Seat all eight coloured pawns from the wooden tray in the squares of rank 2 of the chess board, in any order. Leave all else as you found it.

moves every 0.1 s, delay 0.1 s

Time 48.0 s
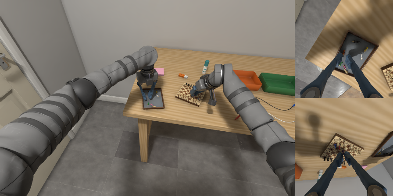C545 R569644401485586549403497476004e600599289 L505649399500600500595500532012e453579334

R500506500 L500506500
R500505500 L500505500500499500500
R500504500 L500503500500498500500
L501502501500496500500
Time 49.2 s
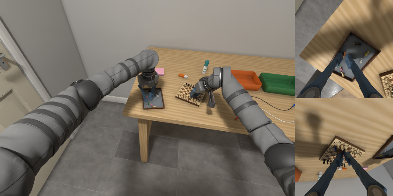C545 R569646401485586549403497476004e599600289 L506653399500600500591500542012e456580334

hold
L500504499499500500496
hold
hold
hold
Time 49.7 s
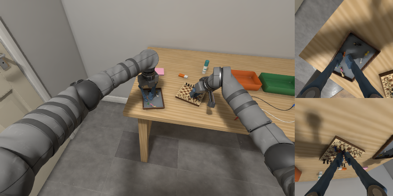C545 R569646401485586549403497476004e599600289 L506653399500600500590500543012e456580334

hold
hold
L500501500
R500501500 L500488500
R500502500 L500475500
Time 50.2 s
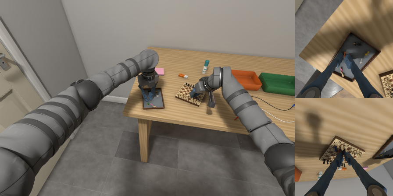C545 R569646401485586549403497476004e599600289 L506653399500600500590500543008e456580333

L500473500
hold
hold
L500499500
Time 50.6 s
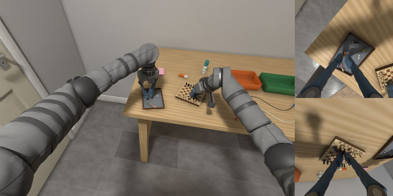C545 R569647401485586549403497476004e599600289 L506646399500600500590500543008e454577334

hold
hold
R500502500 L504496496504502494500
R500503500 L508492491509504488500
L514490482512506483500
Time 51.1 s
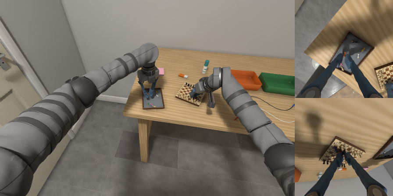C545 R569647401485586549403497476004e599600289 L507645399503600502591497542008e453578334

R500503500 L520490476513507481500
L525493470513507481500
L525494470514510482500
R500503500 L518496478517525488500
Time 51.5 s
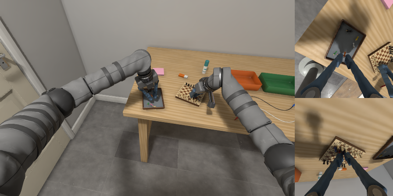C545 R569647401485586549403497476004e599600289 L514642391524596516590472532008e434586331

L510497489522543497500
L504499498528556504500
L502500500531561508500
L501500501533561510500
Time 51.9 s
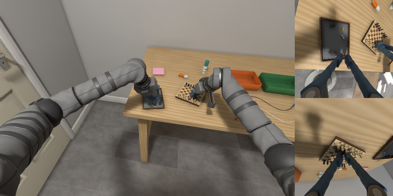C545 R569647401485586549403497476004e599600289 L517641387538589525592466479008e424592326

L502500499533558510500
L509499491530542503500
L518498481524524494500
L525498473519511486500
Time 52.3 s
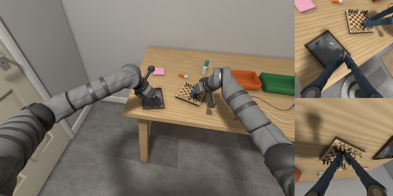C545 R569647401485586549403497476004e599600289 L519641385548582530562492422008e418594322

L528497472517506483500
L526497477517505482500
L523497484516504483500
L515498491512503488500
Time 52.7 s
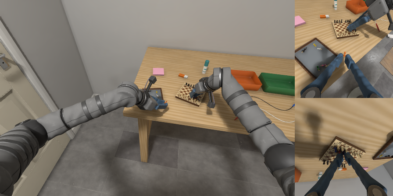C545 R569647401485586549403497476004e599600289 L528640377565564541555498416008e412604313

hold
hold
hold
hold
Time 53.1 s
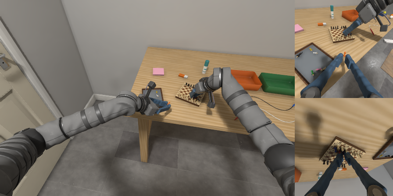C545 R569647401485586549403497476004e599600289 L530639375570556544553501415008e410609308

hold
hold
L500501501
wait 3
R501502500500501500504
R501501500
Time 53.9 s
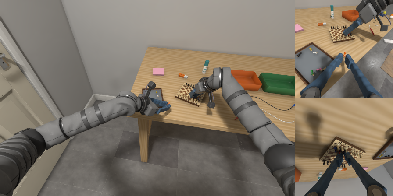C545 R569647401485586549403497476004e599600289 L530640375570556544553500415008e410609308

hold
R501501500500500500500
hold
hold
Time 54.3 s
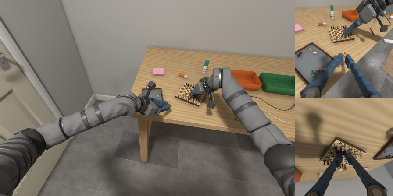C545 R569647401485586549403497477010e599601288 L530640375570556544553500415008e410609308

hold
R500499501
R500496502
R499491503
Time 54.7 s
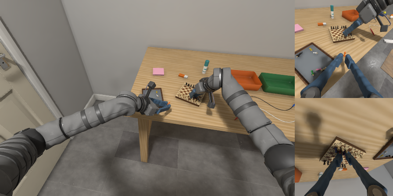C545 R569647401485586549403497476010e599601288 L530640375570556544553500415008e410609308

R499485505
R497481505500499501500
R493480502497497506500
R486480496495494513500
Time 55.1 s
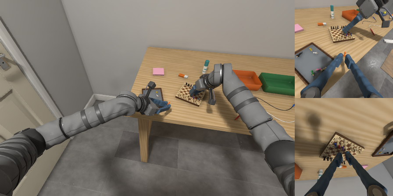C545 R569642403484586549403496476010e599598290 L530640375570556544553500415008e410609308

R476481488493492518500
R466481483492491520500
R460482479491491520500
R457484478491491520500
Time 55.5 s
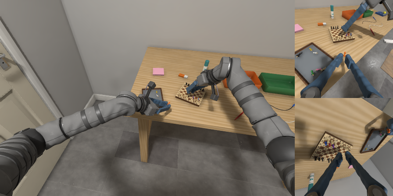C545 R561636399464584540408476469010e599596291 L530640375570556544553500415008e410609308

R456487477491491520500
R456489476491491520500
R456492476491491520500
R458494477490491520500
